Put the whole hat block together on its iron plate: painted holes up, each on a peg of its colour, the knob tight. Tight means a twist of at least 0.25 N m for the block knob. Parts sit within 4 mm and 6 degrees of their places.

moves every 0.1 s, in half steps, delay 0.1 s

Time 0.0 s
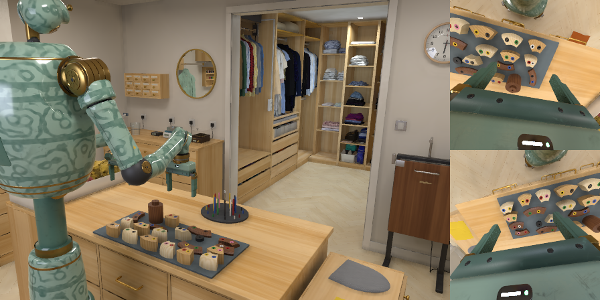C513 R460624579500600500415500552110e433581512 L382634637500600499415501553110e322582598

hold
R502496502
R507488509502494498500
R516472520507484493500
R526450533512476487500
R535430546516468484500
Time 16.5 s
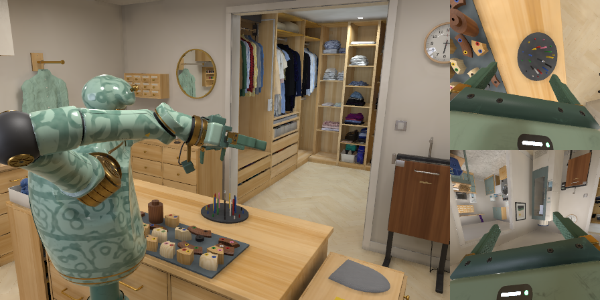C513 R519549457592528528465522591110e413532395 L485626694487597521586500552110e427569649

R500542500e500540502 L500542498e497542506
R500538500e497536506 L500538500e497540506
R500540500e497536506 L498540502e499540506
R500538500e495536506 L498540502e499540506
R500540500e495538506 L500540500e499542506
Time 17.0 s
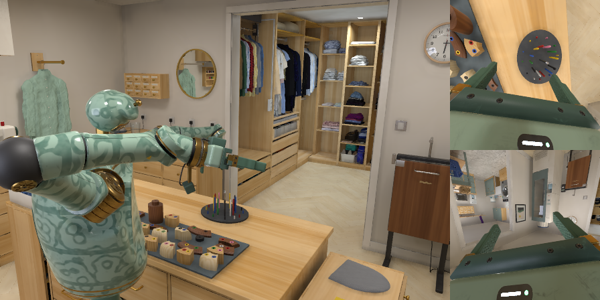C513 R519561457592528528466522591110e413543396 L485638694487597521586500552110e427581650

R500542500e497540506 L500542498e499544506
R500544500500500502500e498540504 L500544500e497544506
R498540500e495538506 L500538500e499542506
R498540500e495538506 L498538500e499542506
R500538498e495536507 L498538500e497540506
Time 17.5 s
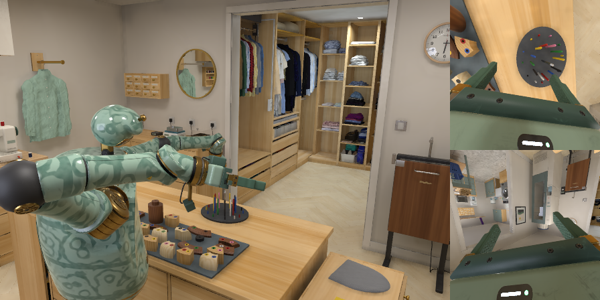C513 R519572457592529528465522591110e412554397 L485649694487597521586500551110e426593652

R500538498e495536507 L500538500e499540506
R500538500e495536507 L500540500e499542506
R500538500e495536509 L500540498e499542506
R500540500e493536509 L498540500e497542508
R498542500e493538509 L498540500e497544508
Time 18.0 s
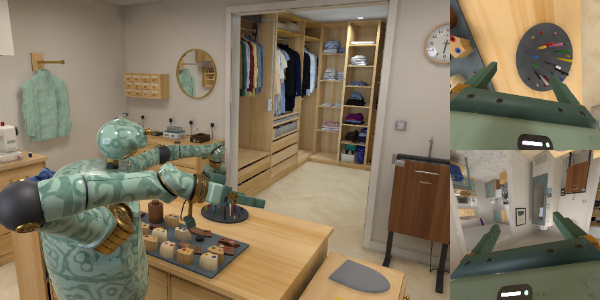C513 R519583457592529528465522591110e410564399 L485660694487597521586500551110e425604654

R498540500e493538509 L498538500e499544508
R498536500e490536513 L498536500e497542508
R498532500e486532519 L500534500e497542508
R498526500e483526524 L500528498e497540508
R498516500500500498500e486516519 L498516500e497528506
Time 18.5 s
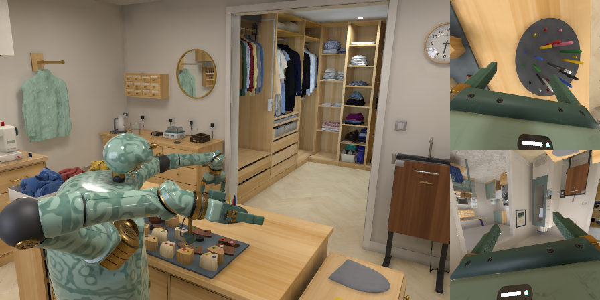C513 R519593457592529528465522591110e408574403 L485671694488597521586500551110e424616656

hold
R496500498
hold
hold
hold
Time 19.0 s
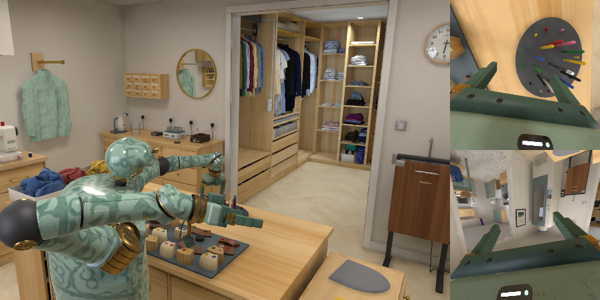C513 R518595457592528528466522591110e406575405 L485672694488597521586500551110e423619657

L504478504500500500460
L507460511500500500460
L519478526500500500460
L528508539500498500462
L523528531
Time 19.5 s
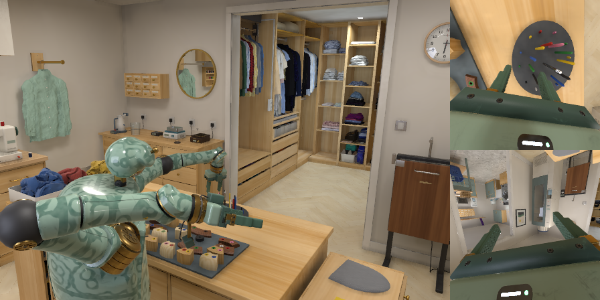C513 R518595457592528528466522591110e406575405 L488667698488597520586500552041e428617655

L510532515
L502520504
hold
hold
hold
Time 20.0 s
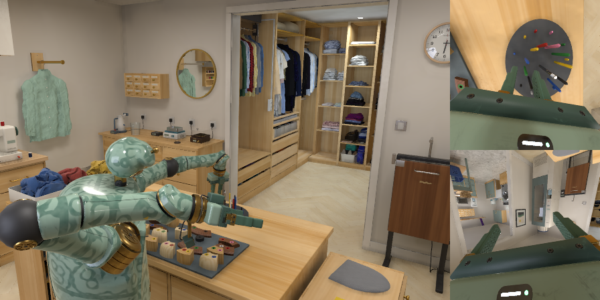C513 R518595457592528528466522591110e406575405 L490672701487597520585500552032e435619652

L506516501
L510530499502500500500
L510544497
L506552501
L502550500
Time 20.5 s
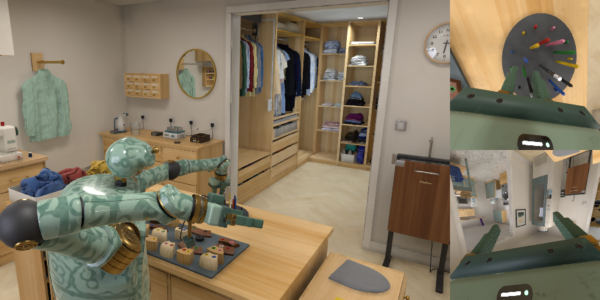C513 R519595457592528528466522591110e406575405 L492680701487597521585500552032e437622651

L500540500
L500528500
L500518500
L498510500
L498502500
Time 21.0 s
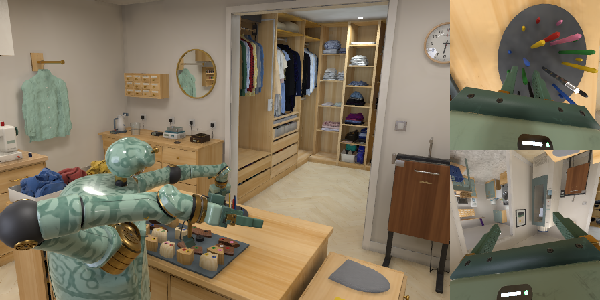C513 R519595457592528528466522591110e406575405 L492689701487597521585500552032e438627650

hold
L500498500500500500468
hold
hold
hold
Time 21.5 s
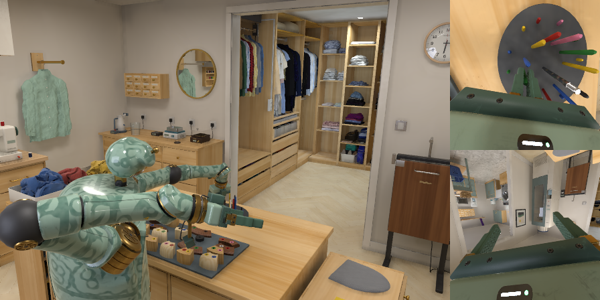C513 R519595457592528528466522591110e406575405 L492689701487597521585500552008e438627650

hold
hold
L496498498
L493496495
L489494493500500498500
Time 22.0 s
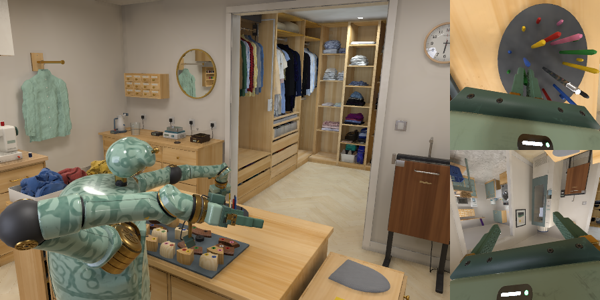C513 R519595457592528528466523591110e406576405 L492689701487597521585500552008e438627650

L483492490
L476492485
L468492480
L462492478
L460492477
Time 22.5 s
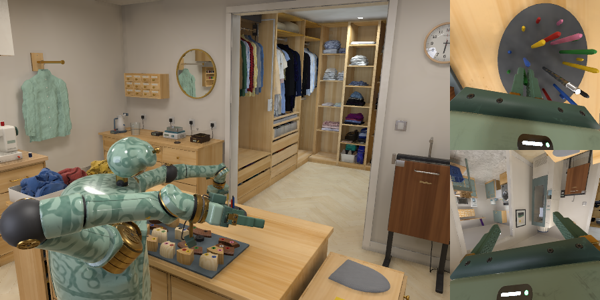C513 R519595458592529528466523591110e406576405 L489689699487597521586500551008e432627654

L459492475
L455492475
L451492472
L447492470
L447494468
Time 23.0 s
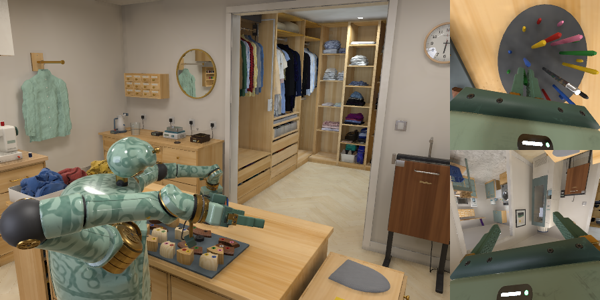C513 R519595458592529528466523591110e406576405 L480689694487597521586500551008e419626658

L449494468
L445494468
L447494468
L451494470
L455494473
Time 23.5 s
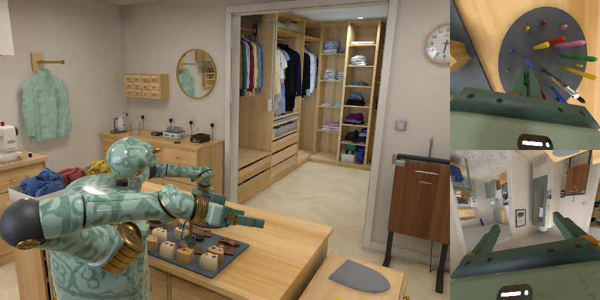C513 R519595458592529528465523591110e406576405 L469689687487597521586500552008e406625660

L463494476
L472496483
L485498490
L496502500
L500502500
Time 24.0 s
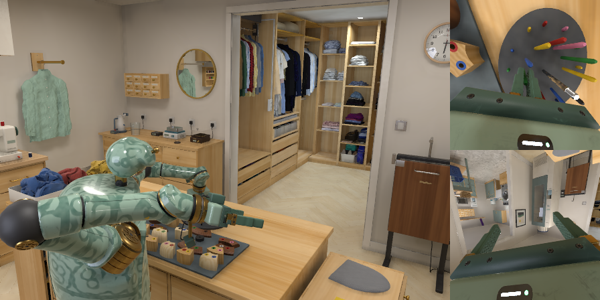C513 R519595457592528528465522591110e406575405 L464689684487597521586500552008e400624660

hold
hold
L498502500500500498524
hold
hold
hold
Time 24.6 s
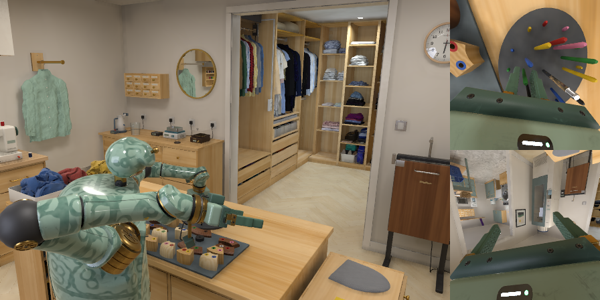C513 R518595457592528528465522591110e406576405 L464689684487597521586500552032e400624660

hold
hold
L500482500
L500450500
L498416500
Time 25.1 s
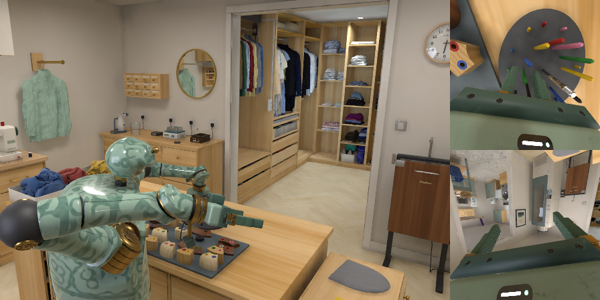C513 R519595457592528528466522591110e406576405 L464686684488597521585500552032e400624660

L498386500
L500400478496494498529
L505448442491482495500
L508494414489472493500
L511524403487468490500
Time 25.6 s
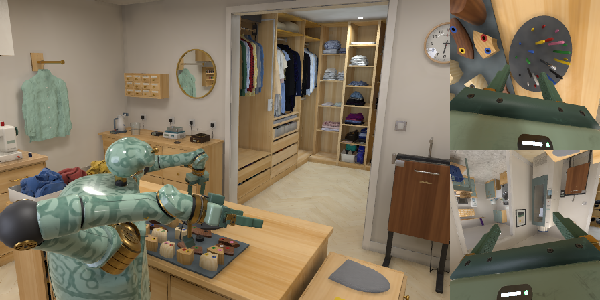C513 R518595457592528528466522591110e406576405 L465665676489598516581499559061e399620660

L516540399485468488500
L519548402487468488500
L520548412487470488500
L519544424489474489500
L517534442491480491500
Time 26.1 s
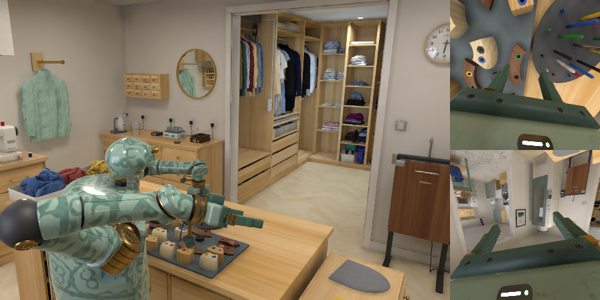C513 R519595457592528528466522591110e406575405 L469677651497600504560499580061e399623660

L513526457493486491500
L509516473497490494500
L503506488498496498500
hold
hold
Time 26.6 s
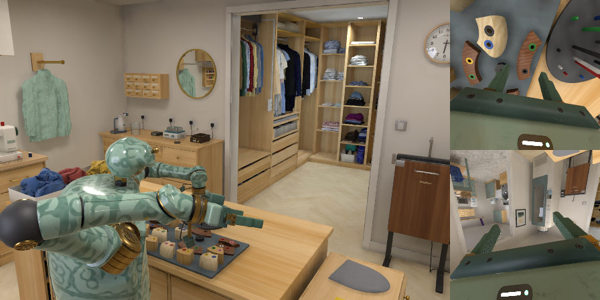C513 R518595457592528528466522591110e406575405 L471681643501600500552499585061e400624660

L494516501500502500500
L490536501500504502500
L490550501
L494558501
L496554502
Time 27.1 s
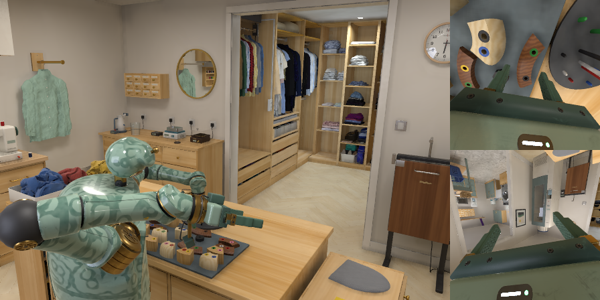C513 R518595457592528528466522591110e406576405 L470690643500600500553500585061e400626660

L498546500
L500532500
L500520500e506498501
L500508500500502500500
hold
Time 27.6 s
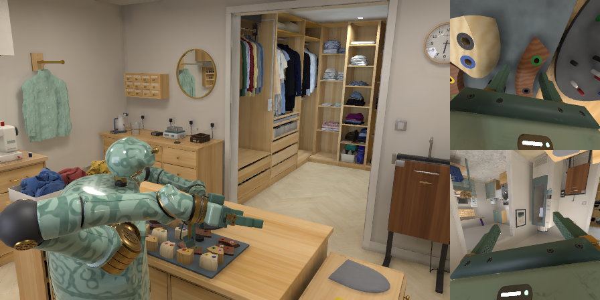C513 R518595457592528528466522591110e406575405 L470700643500600500554500584061e401627660

hold
hold
hold
L500500500500500500465
hold
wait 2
